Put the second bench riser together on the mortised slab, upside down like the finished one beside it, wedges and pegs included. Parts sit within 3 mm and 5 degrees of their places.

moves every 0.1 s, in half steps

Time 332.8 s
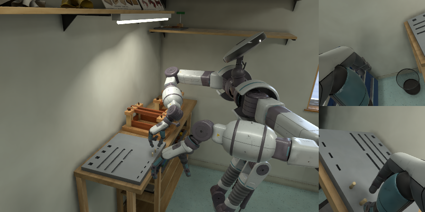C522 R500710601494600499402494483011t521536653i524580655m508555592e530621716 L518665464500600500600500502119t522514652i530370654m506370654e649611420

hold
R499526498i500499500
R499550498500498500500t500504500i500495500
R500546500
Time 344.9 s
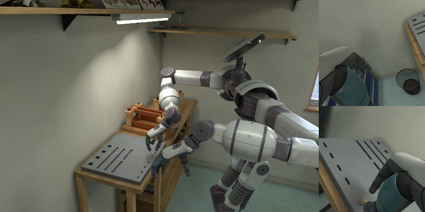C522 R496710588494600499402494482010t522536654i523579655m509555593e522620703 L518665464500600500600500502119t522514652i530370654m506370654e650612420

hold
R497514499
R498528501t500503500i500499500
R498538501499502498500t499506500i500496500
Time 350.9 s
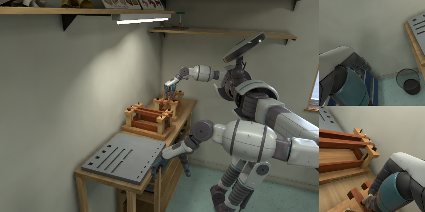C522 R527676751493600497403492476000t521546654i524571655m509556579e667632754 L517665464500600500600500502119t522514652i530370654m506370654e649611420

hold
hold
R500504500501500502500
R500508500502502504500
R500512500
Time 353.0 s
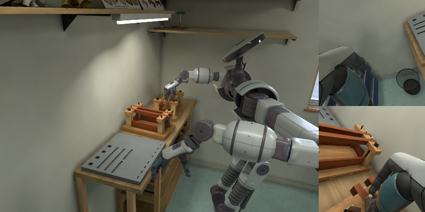C522 R526683751492600497403491477004t521542652i523578655m509555581e668633753 L518665464500600500600500502119t522514652i530370654m506370654e650612420

Rt501491501m500501506
Rm500500503
R503504501i500499500m500500503
Rt500492502i499501500m500500503
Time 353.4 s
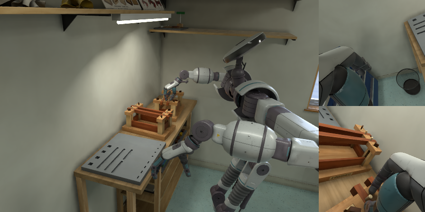C522 R526683751492600497403491477008t522538652i524578655m509555588e668633753 L518665464500600500600500502119t522514652i530370654m506370654e649612420

R504486505t500488502i499505500
R509456509t500484501i499508500m500500503
R519438531500502500500i499510500e509502496
R533442560501502497500t500494499i499511499e514508493
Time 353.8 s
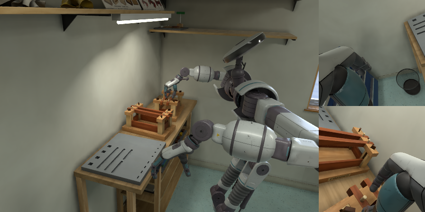C522 R528676753492600497403491478026t522524654i523585655m509555592e669633753 L517665464500600500600500502119t522514652i530370654m506370654e650612420

R543456584500504496500t500495500i499511500m500499501e513504494
R543464595500504496500t500495500i499509500e509502496
R543466599502504495500e504500498
R545466598502504495500e498498501
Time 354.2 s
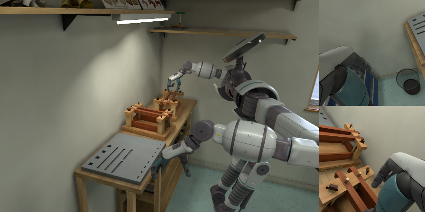C522 R537668772494600498402494480037t522518653i522597655m509554593e671634752 L518665464500600500600500502119t522514652i530370654m506370654e650611420

R547466597502504495500
R546464596502504495500
R544464596502504495500e488486508
R544466596502504495500e483486510
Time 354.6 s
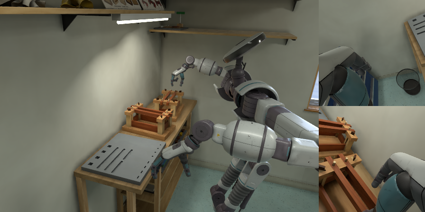C522 R546660792497600498402497483038t522518653i521598655m509554593e670632753 L518665464500600500600500502119t522514652i530370654m506370654e650612420

R543466599502504495500e480488510
R543466599504504494500e475484512
R533478573
R515482535
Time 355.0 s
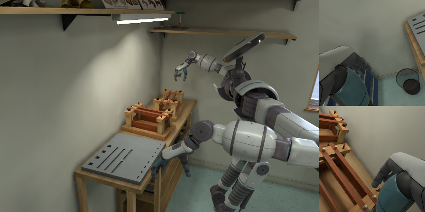C522 R555654811500600499401499485038t522518653i521598655m509554593e666630755 L517665464500600500600500502119t522514652i530370654m506370654e650612420

hold
hold
hold
hold
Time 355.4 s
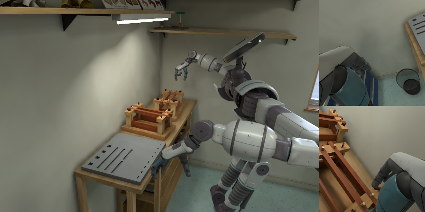C522 R555653812500600500401500485038t522518653i521598655m509554593e665629755 L518665464500600500600500502119t522514652i530370654m506370654e649611420

hold
hold
hold
hold
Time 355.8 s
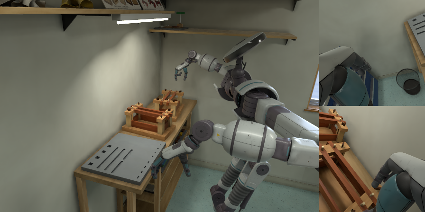C522 R555653812500600500401500485038t522518653i521598655m509554593e665629755 L518665464500600500600500502119t522514652i530370654m506370654e649611420

hold
hold
hold
hold
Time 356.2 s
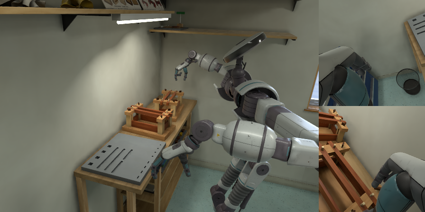C522 R555653812500600500401500485038t522518653i521598655m509554593e665629755 L518665464500600500600500502119t522514652i530370654m506370654e649611420

done
